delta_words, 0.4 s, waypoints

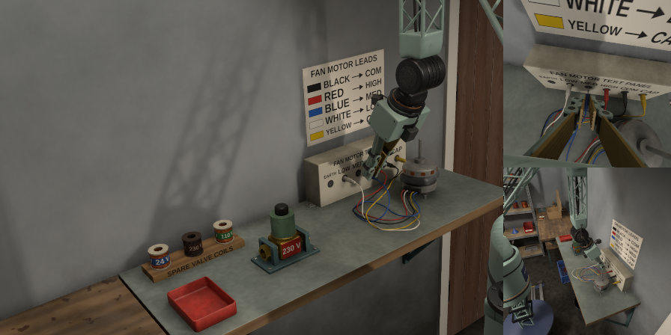R 274 612 1432, -27 87 41, 83 0 55, 11. Base. Camera 697, -4 37 93, 100 10 0

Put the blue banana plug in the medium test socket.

R left 2 down 1 tipaway 0 close 11 B500500500
